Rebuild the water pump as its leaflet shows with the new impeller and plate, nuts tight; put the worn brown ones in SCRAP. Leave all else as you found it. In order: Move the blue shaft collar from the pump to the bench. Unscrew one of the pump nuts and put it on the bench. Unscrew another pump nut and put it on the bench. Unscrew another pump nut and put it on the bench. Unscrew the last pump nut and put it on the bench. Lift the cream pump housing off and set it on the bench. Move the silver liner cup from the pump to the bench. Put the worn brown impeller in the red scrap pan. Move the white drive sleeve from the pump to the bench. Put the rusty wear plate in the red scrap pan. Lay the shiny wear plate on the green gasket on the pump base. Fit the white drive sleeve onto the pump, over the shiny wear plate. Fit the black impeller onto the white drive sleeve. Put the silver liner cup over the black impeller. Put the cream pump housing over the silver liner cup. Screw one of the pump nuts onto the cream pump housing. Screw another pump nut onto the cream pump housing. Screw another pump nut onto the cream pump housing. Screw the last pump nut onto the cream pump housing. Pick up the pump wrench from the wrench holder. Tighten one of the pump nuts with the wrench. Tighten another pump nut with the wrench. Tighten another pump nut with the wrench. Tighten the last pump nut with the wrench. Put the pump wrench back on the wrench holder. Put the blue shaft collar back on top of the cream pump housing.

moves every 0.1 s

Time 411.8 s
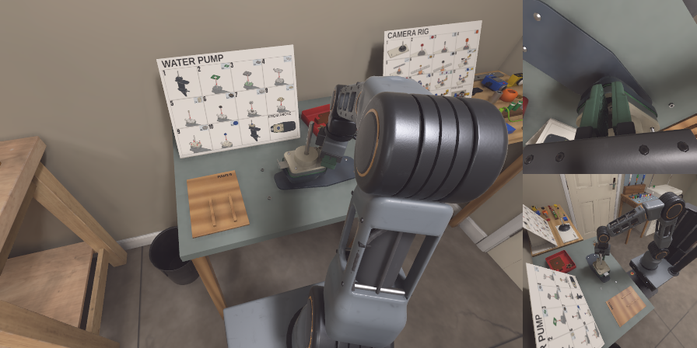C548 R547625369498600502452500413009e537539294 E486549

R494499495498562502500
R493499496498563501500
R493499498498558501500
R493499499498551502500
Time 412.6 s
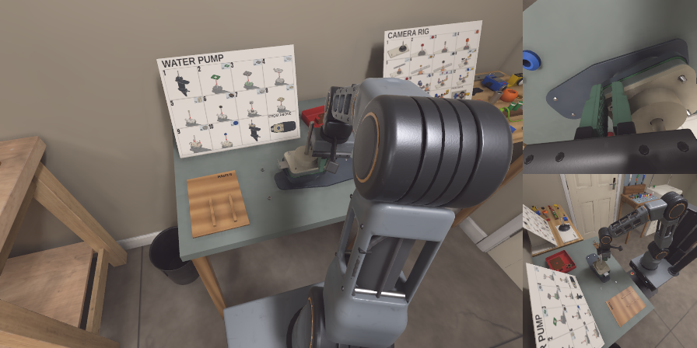C548 R544625367497600501400497503014e536539291 E486549

hold
hold
R501500501501487500500
R504500501501464500500
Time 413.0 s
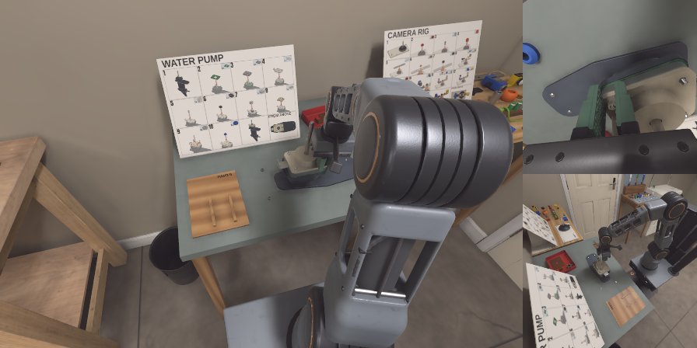C548 R544625368497600502401497489015e536539291 E486549

R506500502501446500500
R507500503502439499500
R506501505503439499500
R505500506502439499500
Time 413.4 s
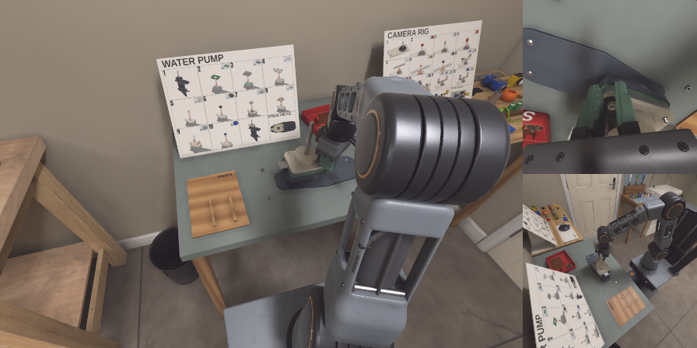C548 R547625369497600501444499417015e537539293 E486549

R503500507502439499500
R502500507502438499500
R500500507502442499500
R497500507502449499500
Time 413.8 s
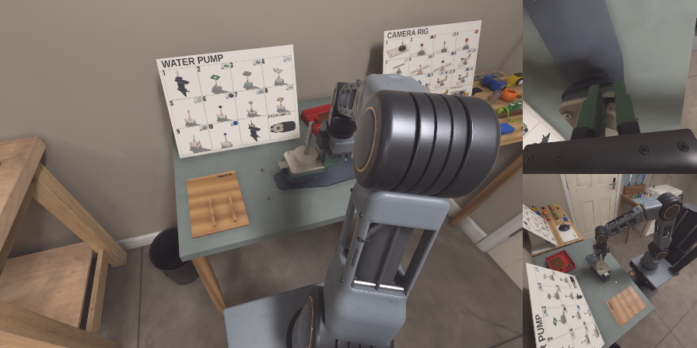C548 R548625372497600501525502403014e538540295 E486549

R497500505502464500485
R498500503501483500500
hold
hold
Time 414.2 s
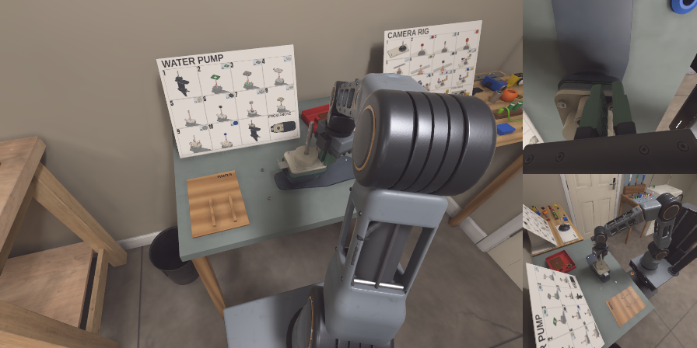C548 R548625373497600501547503412009e538540296 E486549

R499500499500500500500
hold
R499500498499513500500
R500500495498537501500
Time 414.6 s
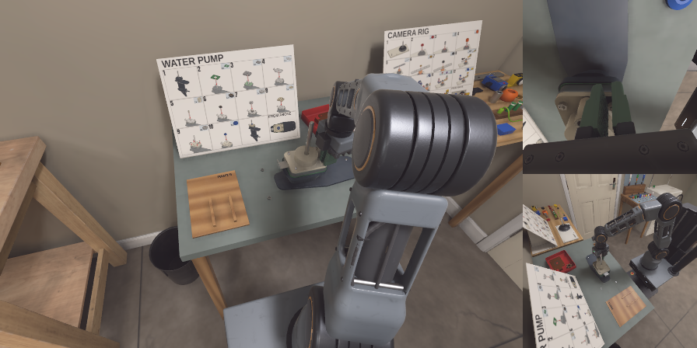C548 R548625372497600501536502407009e538540296 E486549

R500500493498555501500
R499500492498562501500
R497500493498563501500
R495500493498563502500
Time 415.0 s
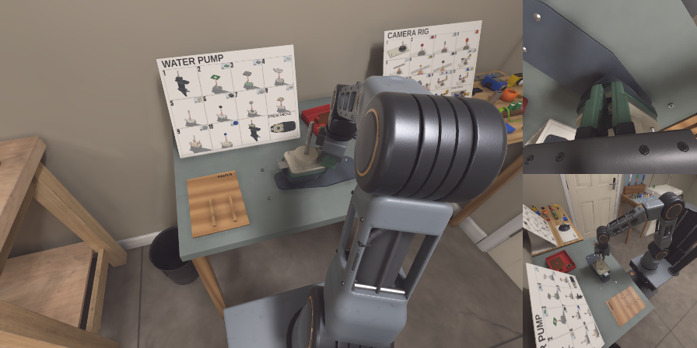C548 R547625369498600501451500413009e537539294 E486549

R494500495498563502500
R493500496498562502500
R493500498498558501500
R493500500498552501500
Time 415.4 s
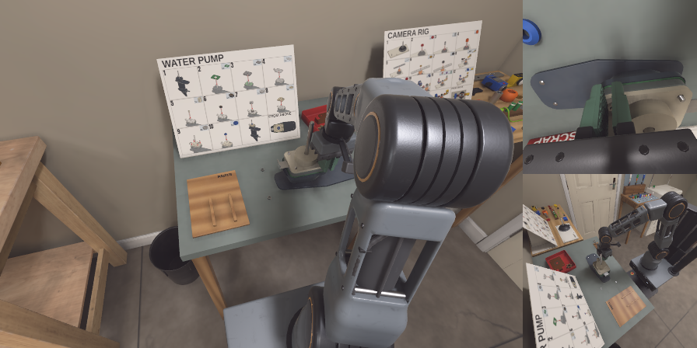C548 R545625367498600501402498479009e537539292 E486549

R495500501499537501510
R497500502500518501506
R499500502500506501500
hold
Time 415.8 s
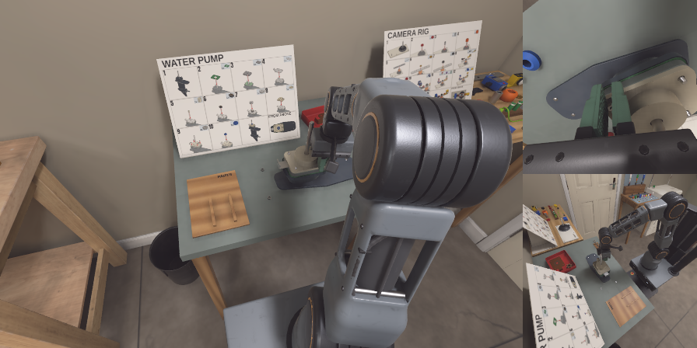C548 R544625367497600501400497503012e536539292 E486549

hold
R500500501
R502500501501487500500
R505500502502464500500
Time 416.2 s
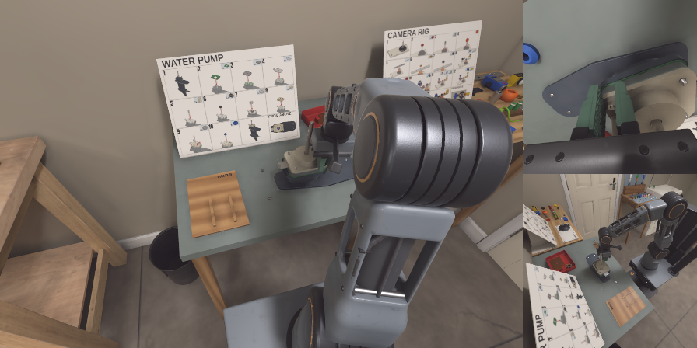C548 R544625368497600501401497489015e536539291 E486549

R506500502502446500500
R506500503502440499500
R506501504502439499500
R505500506502439499500
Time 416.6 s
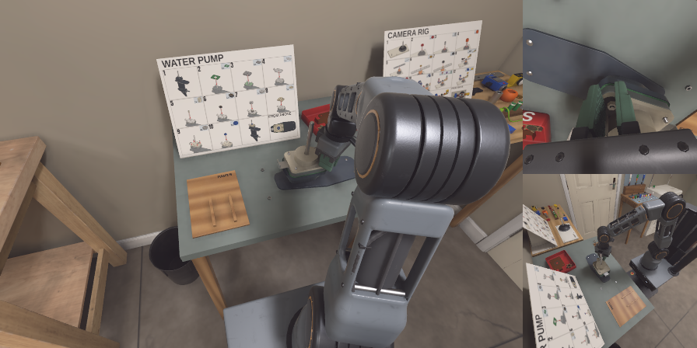C548 R547625369496600501444499417015e537539293 E486549

R503500507502438499500
R502500507502438499500
R500500507502442499500
R497500507502450499500
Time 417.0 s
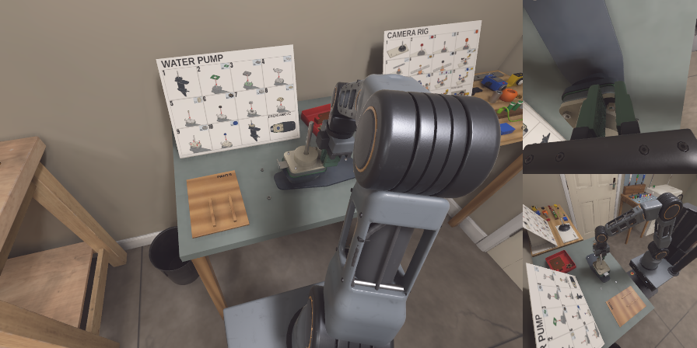C548 R548625372497600501525502403014e538540295 E486549

R497500505502464499485
R498500503501482500500
hold
hold
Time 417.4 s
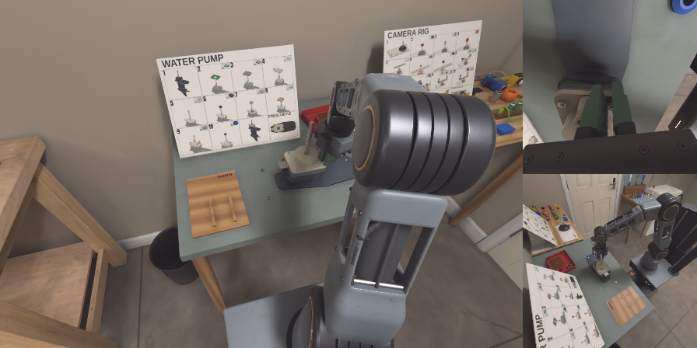C548 R547625373497600501548503412009e538540296 E486549

hold
hold
R500500498500514500500
R500500495499538501500
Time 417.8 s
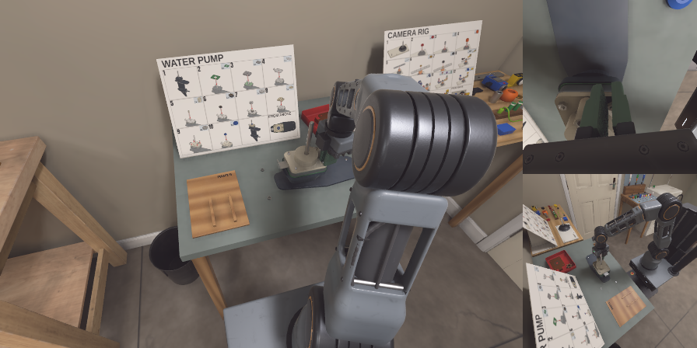C548 R548625372497600502535503406009e538540296 E486549

R500500493498555501500
R499500492498561501500
R497500493498562501500
R496500493498563502500
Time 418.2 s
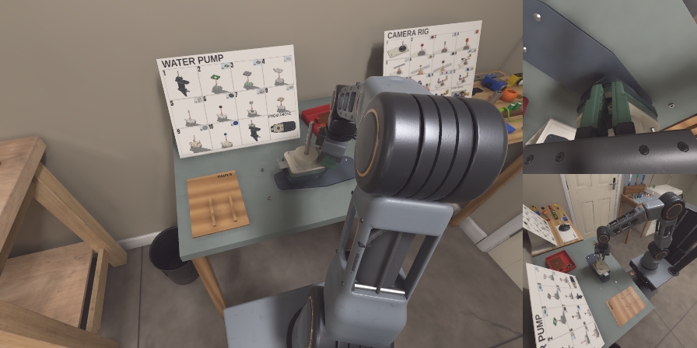C548 R547625369498600502451500413009e537539294 E486549

R494500495498562502500
R493500496498562502500
R493500498498558502500
R493499499498552502500
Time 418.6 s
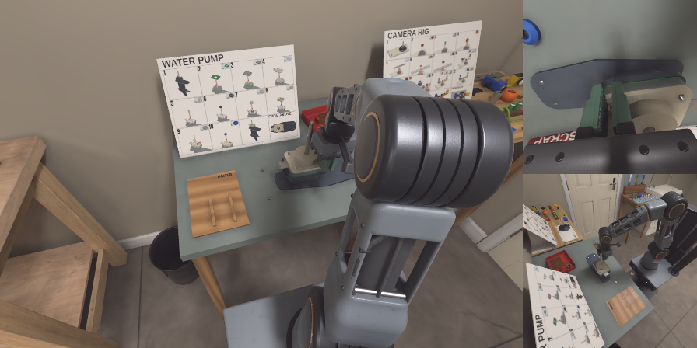C548 R545625367497600502402498479009e537539292 E486549

R495499501498537501500
R498500501499518501500
hold
R500500501
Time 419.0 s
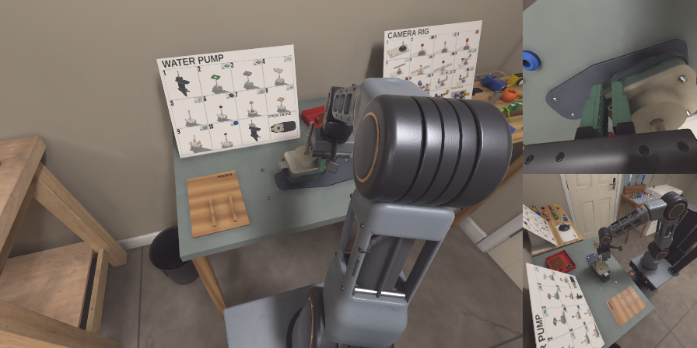C548 R544625367497600501400497503009e536539292 E486549

R500500501501501500500
hold
hold
R500500501500500500510
R500500501500500500506
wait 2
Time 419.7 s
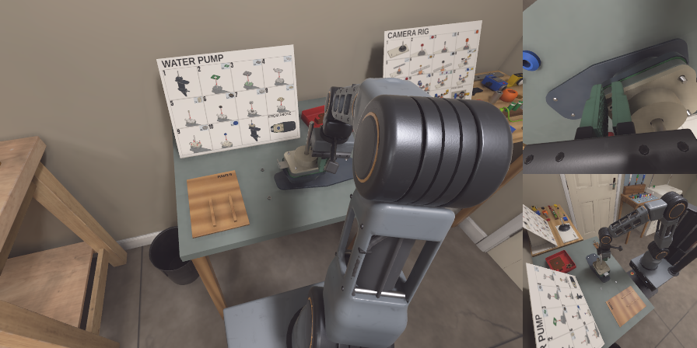C548 R544625367497600501400497503009e536539292 E486549

hold
R500500501
R501500501500487500500
R504500501501464499500
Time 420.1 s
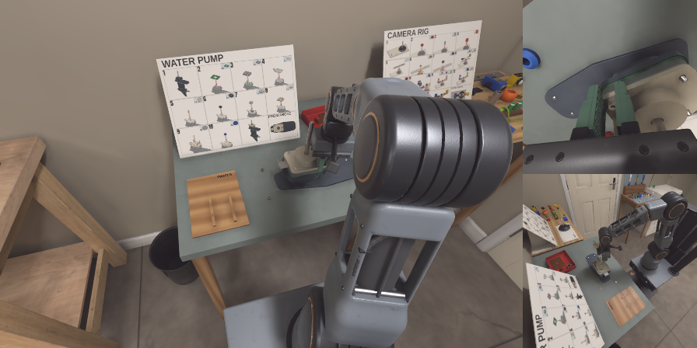C548 R544625368497600501400497496015e537539292 E486549

R506500502502446499500
R507500503502439499500
R506500505502438499500
R505500506502439499500
